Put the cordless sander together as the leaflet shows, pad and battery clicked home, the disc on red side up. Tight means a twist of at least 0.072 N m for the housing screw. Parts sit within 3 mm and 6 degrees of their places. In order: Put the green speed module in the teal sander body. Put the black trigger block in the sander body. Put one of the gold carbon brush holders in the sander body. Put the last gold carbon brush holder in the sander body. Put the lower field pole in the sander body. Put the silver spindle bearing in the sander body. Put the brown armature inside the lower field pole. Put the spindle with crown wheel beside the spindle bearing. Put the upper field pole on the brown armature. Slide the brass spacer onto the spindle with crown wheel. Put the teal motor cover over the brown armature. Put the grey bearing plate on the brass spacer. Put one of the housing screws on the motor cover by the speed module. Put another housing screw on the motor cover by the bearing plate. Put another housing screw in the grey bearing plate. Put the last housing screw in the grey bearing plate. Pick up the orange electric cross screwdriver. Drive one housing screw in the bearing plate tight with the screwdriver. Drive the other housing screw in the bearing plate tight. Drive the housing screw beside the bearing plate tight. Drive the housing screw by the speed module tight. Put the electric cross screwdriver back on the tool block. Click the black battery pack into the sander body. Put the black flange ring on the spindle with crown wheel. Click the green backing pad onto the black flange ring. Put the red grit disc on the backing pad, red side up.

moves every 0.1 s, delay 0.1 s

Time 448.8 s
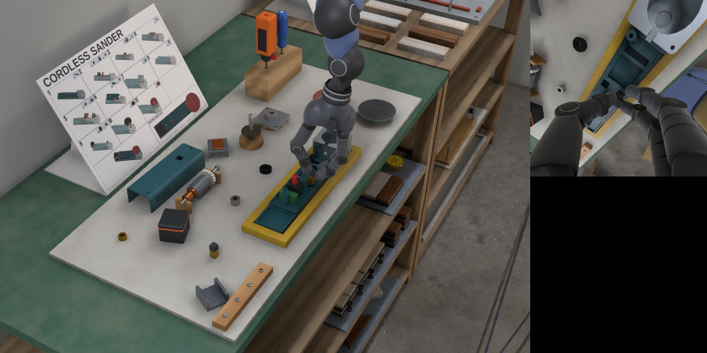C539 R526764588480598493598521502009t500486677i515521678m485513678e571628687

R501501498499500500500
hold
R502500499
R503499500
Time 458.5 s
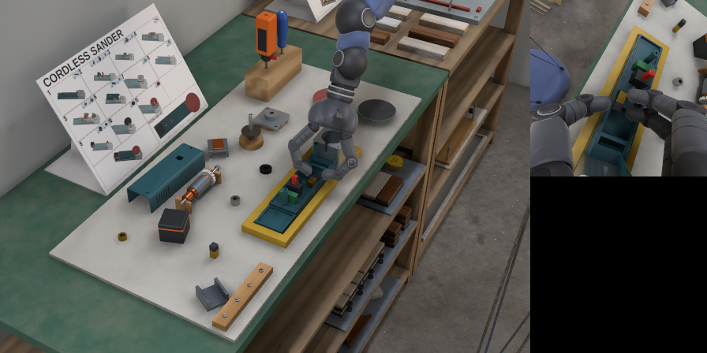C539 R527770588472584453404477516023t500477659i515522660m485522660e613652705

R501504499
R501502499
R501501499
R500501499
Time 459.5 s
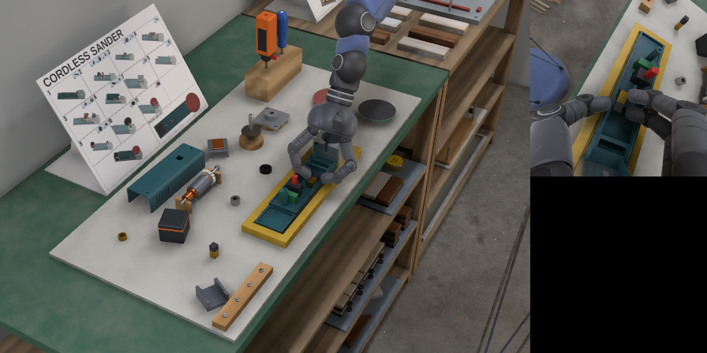C539 R527772588472584453404477516021t500478659i515521660m485521660e613653705

Rt500499500i500495500m500495500
R500499499t500498500i500495500m500495500
Ri500495500
Ri500495500m500495500
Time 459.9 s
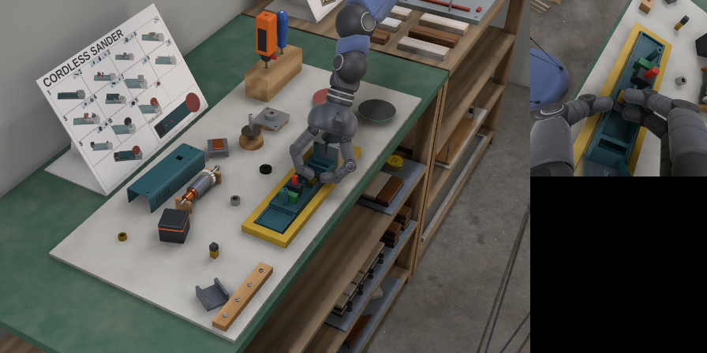C539 R527772588472584453404477516013t500479659i515515660m485515660e613653705

Ri500495500m500495500
Ri500495500m500501500
Rt500503499i500500499m500499499
Rt500504498i500500499m500498498
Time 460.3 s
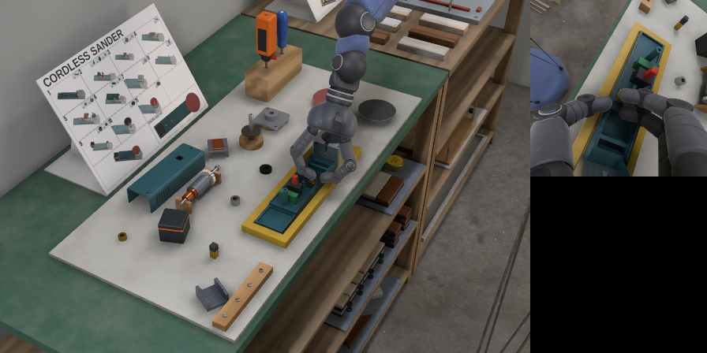C539 R527772588472584453404477516009t500479659i515509660m485512660e613653705

Rt500506498i500499499m500496498
hold
Rt500505498i500498499m500495498
Rm500494498
Ri500499500
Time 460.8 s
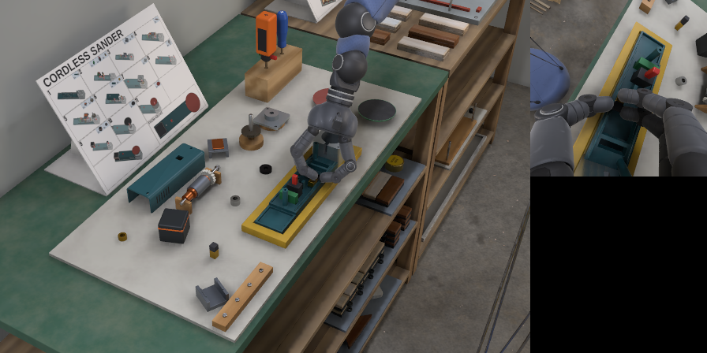C539 R527772588472584453404477516007t500481659i515508658m485513660e613653705

hold
hold
hold
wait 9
Rm500494497
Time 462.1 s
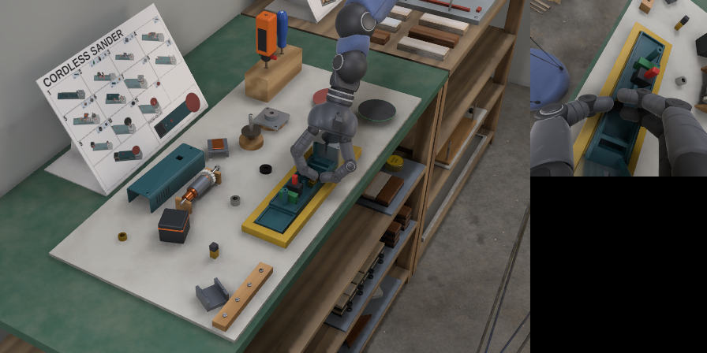C539 R527772588472584453404477516007t500481659i515507659m485513661e613653705

hold
hold
hold
hold
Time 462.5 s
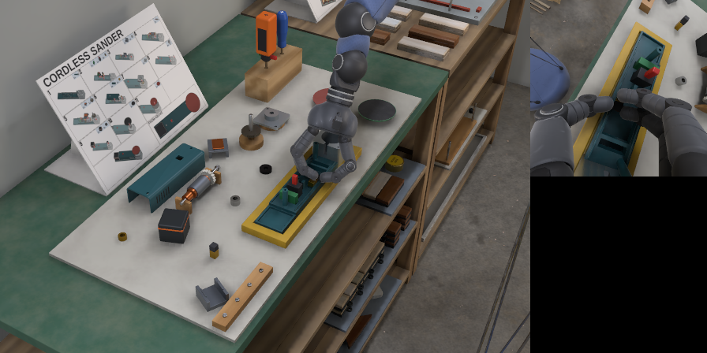C539 R527772588472584453404477516007t500481659i515507659m485513661e613653705

hold
hold
hold
hold
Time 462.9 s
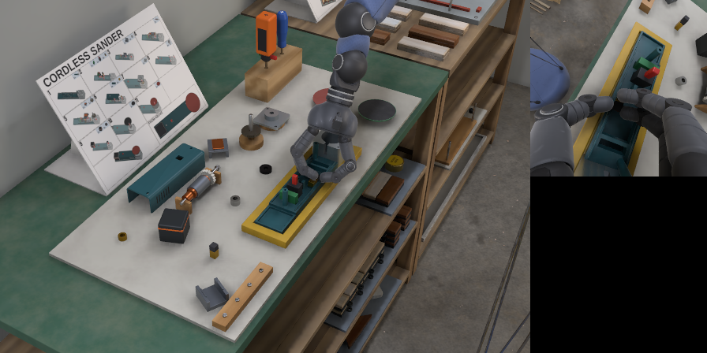C539 R527772588472584453404477516007t500481659i515507659m485513661e613653705

hold
hold
hold
hold
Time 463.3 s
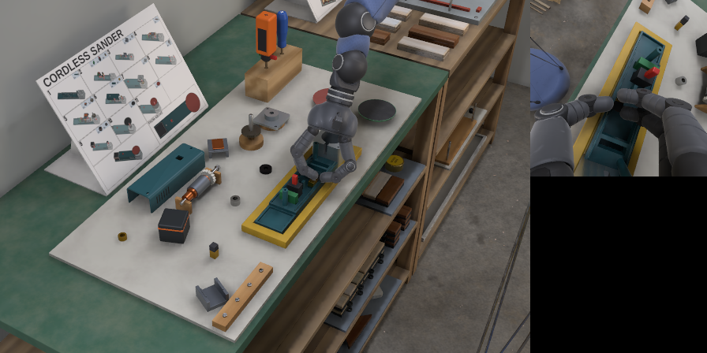C539 R527772588472584453404477516007t500481659i515507659m485513661e613653705

hold
hold
hold
hold
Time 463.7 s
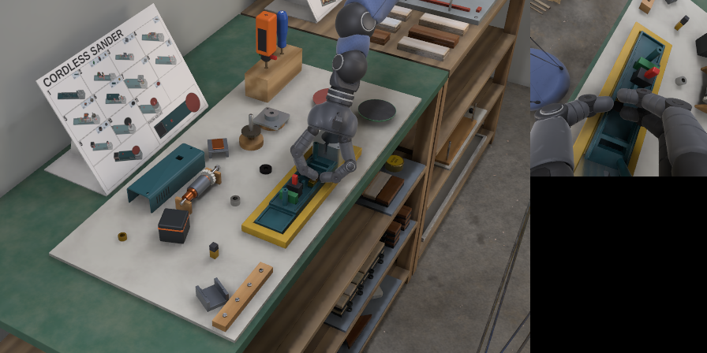C539 R527772588472584453404477516007t500481659i515507659m485513661e613653705

hold
hold
hold
hold
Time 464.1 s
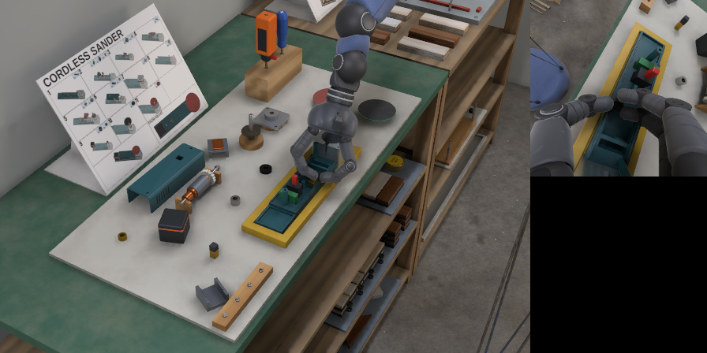C539 R527772588472584453404477516007t500481659i515507659m485513661e613653705

hold
hold
hold
R500497499
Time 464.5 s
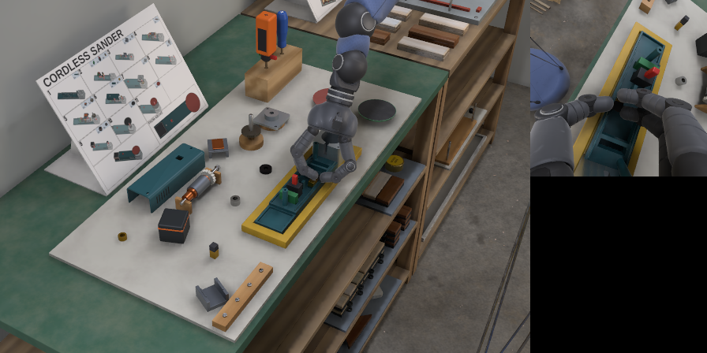C539 R527772588472584453404477516007t500481659i515507659m485513661e613653705

R500494499
R501489498
R501486498t500505498i500499500m500494497
R501485499t500504499
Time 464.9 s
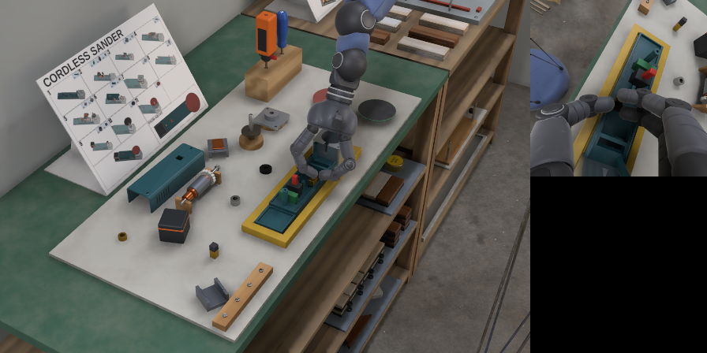C539 R527770588472584453404477516005t500482658i515507659m485512660e613652705

R501485499
R501490499m500493497
hold
hold
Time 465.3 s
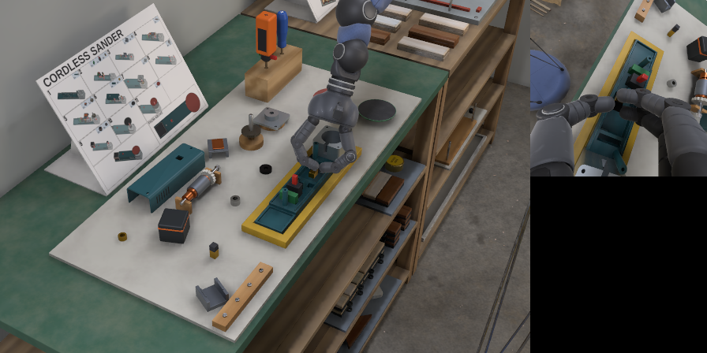C539 R527765588472584453404477516004t500483658i515506658m485512661e614650706

hold
hold
R495498500503495499500
R488496501506489498500
R481495502509483496500e459488487
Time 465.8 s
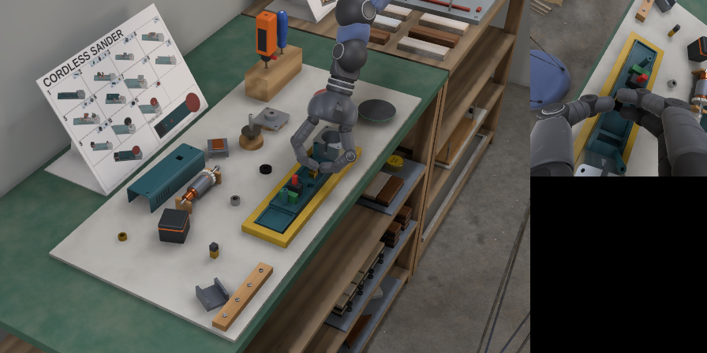C539 R526765588475585454403477511004t500482658i515506658m485512661e609649705

R479497503511480495500e450485482
R478497503513478496500
R480497503514477497500
R483497503515477498500
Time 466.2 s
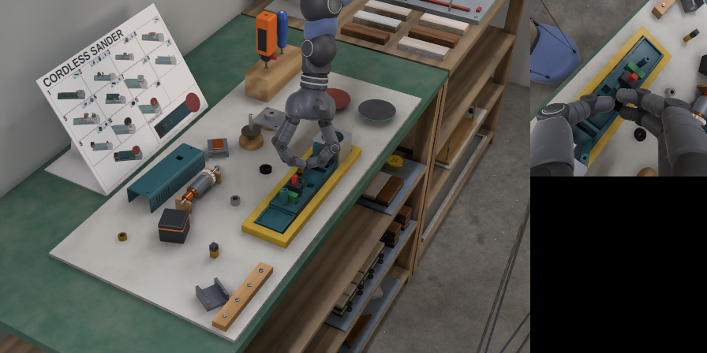C539 R518765590489591461403482484004t500482658i515506658m485512661e594645699

R484496502515476499500
R485497502515477500500e452483470
R484498501515477501500
R485498502514477502500
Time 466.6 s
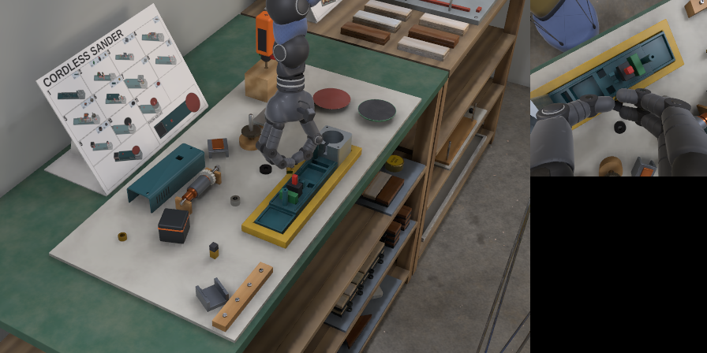C539 R512764592501597478414489451004t500482658i515506658m485512661e574639688

R486498501514477503500
R487498502514477505500
R487498501513477506500
R488498501512477507500e479489480
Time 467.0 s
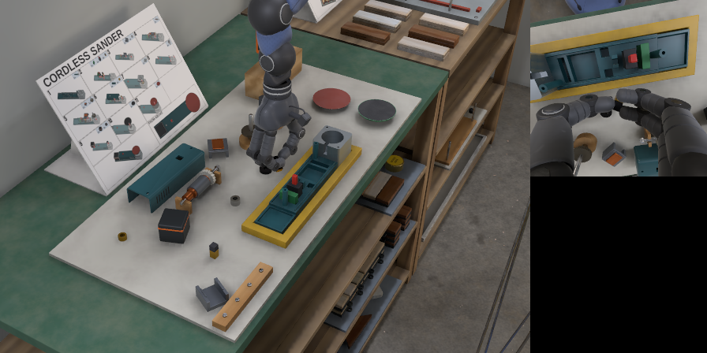C539 R505764593500600497434498424004t500482658i515506658m485512661e561634677

R487498501512477507500
R488499501511477508500
R488499502510478509500
R488499503509478511500t500503499m500493495
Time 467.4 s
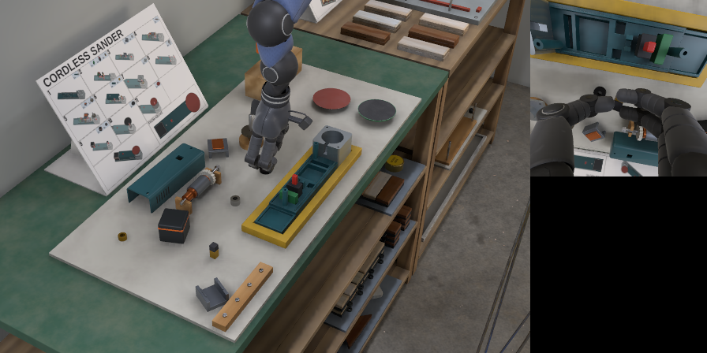C539 R499764595489599511463506407004t500482658i515506658m485512661e553630670

R487499503508477512500e503496504
R488500504507478512500
R487501504506478512500
R486503504505477512500
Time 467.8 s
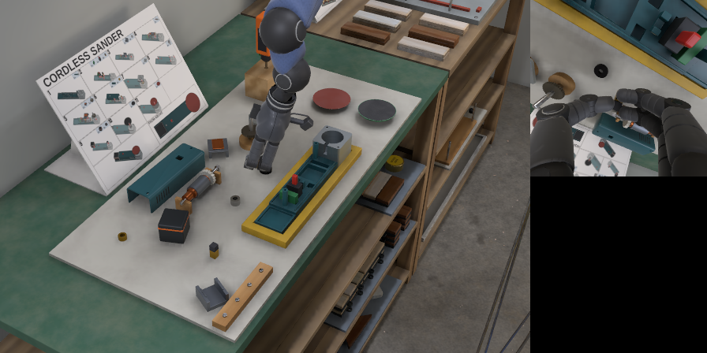C539 R493765597467593515496515401004t500482659i515506658m485511660e555628672

R484505505504477513500e524504524
R483509505502478513500e527506525
R483514506501479513500
R487518505500485510500e527522520
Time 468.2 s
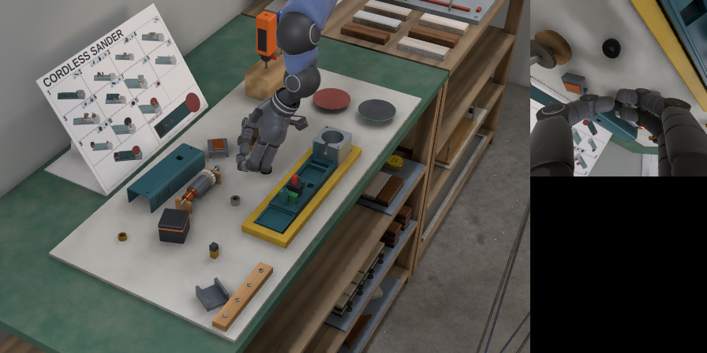C539 R485768599448585506525522406004t500482659i515506658m485511660e563630681

R494519504500492506500e523528515
R498513501e516523509
R500505499e509512505
Re504503503
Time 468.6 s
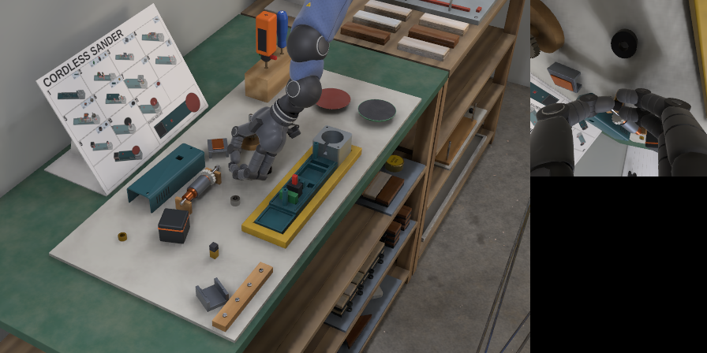C539 R482775600443582501533525409004t500482659i515506658m485511660e569637684

hold
hold
R501498499
R501496499
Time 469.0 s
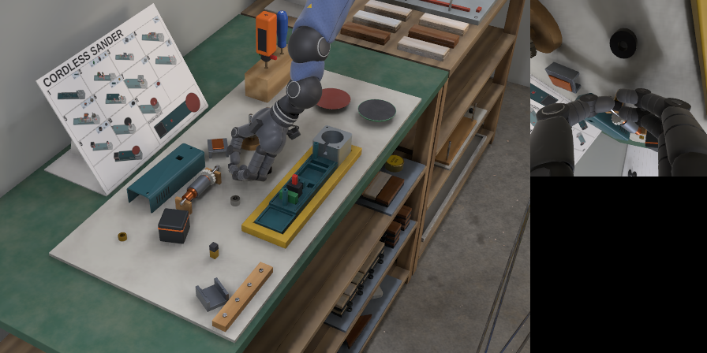C539 R482775600442582501533524409004t500482659i515506658m485511660e569638684

R501498499
R501501499
hold
hold
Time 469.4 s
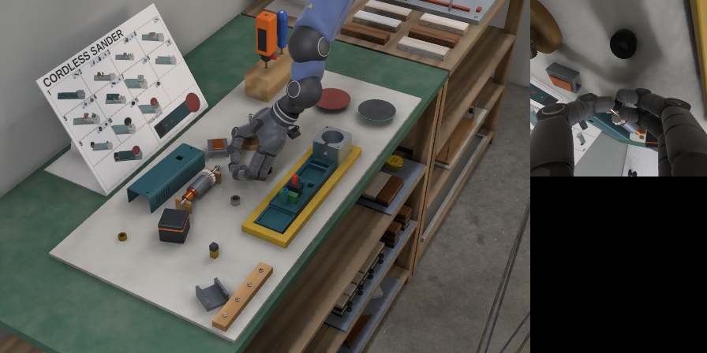C539 R482775600442582501533524409004t500482659i515506658m485511660e570638684

hold
R501499499
R501501499
R501502499
R500501498
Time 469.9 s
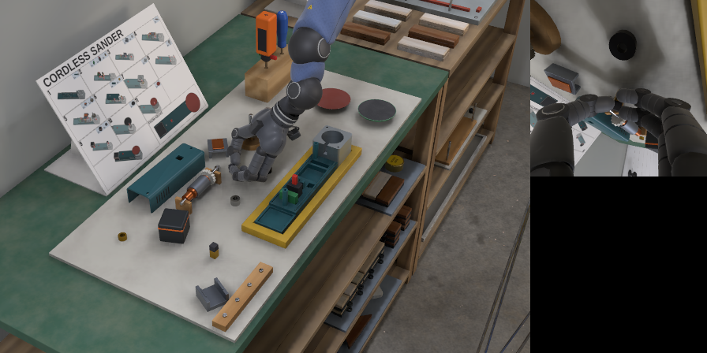C539 R482776600442581501533524409004t500482659i515506658m485511660e570639684

R500500498
R501500499
R501500499t500504498m500494497
R501500499
